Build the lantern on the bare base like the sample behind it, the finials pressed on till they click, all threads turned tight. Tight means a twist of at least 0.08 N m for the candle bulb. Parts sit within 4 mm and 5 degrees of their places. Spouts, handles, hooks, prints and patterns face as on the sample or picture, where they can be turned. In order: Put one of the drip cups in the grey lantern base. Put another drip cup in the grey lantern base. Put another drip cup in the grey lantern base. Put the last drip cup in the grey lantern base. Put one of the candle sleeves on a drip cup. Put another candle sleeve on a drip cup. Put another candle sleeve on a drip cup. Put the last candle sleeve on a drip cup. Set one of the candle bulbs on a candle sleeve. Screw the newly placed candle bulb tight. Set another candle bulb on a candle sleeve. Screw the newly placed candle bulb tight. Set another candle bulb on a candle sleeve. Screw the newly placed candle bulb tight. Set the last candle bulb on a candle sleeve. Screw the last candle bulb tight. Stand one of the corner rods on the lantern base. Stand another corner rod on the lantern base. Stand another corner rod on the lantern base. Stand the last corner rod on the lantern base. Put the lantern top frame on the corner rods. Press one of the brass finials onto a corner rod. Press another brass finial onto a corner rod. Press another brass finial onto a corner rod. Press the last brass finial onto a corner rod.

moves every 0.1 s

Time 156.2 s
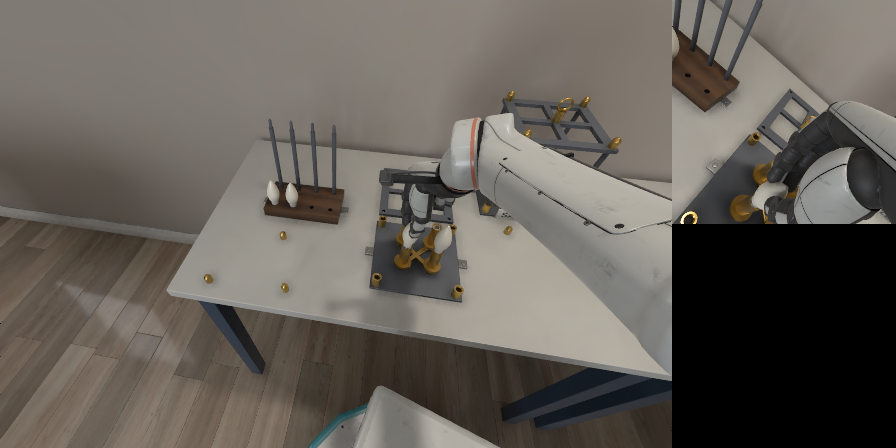C549 R545625360499600492511508599014t521549676i534583678m509585679r486560580l469559573e551532232 E527549

R500500498499526500500r499502499
R500500498499528499500
R500500498499532499500
R501500499499535499500
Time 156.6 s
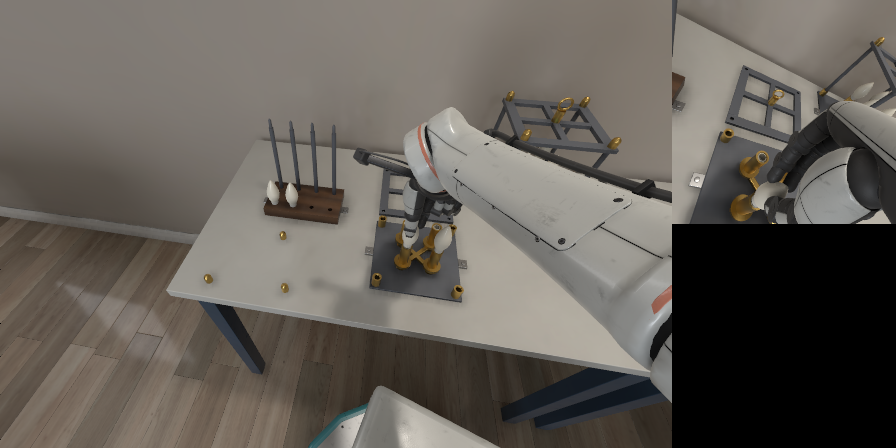C549 R545625360495600494553508584014t521549676i534583678m509585679r485561579l469559573e552532234 E527549

R500500498499539500500
R500500498499546500500
R500500499498551500500
R500500499498552500500
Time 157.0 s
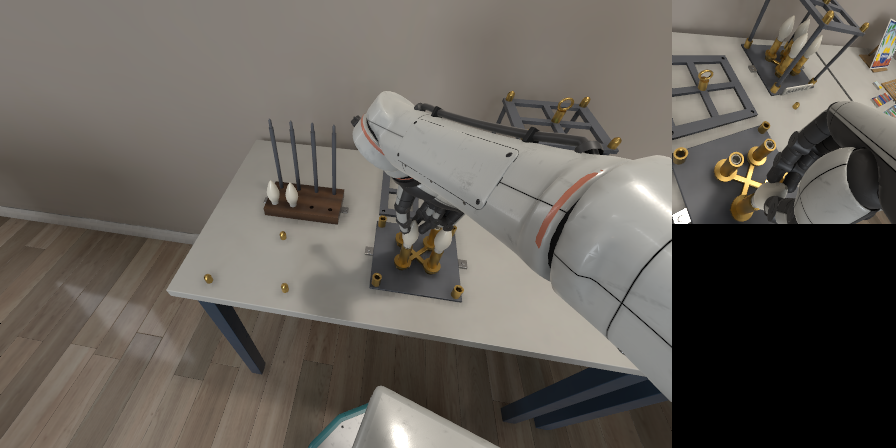C549 R545625360492600499595508530014t522549676i534583678m509585679r485561579l469559573e550531248 E527549

R500500499498554500500
R500500499498556501500
R500500499499557501500
R500500499499557501500
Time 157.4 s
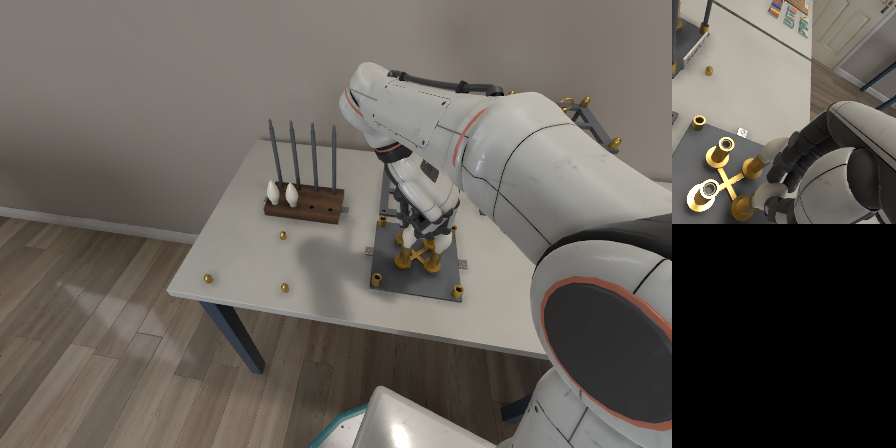C549 R545625360494600506586508449014t522549677i534583678m509585678r485561579l469559573e544535269 E527549

R499500499499558501500
R499500500499558502500
R500500500500557502500
R500500500500557502500
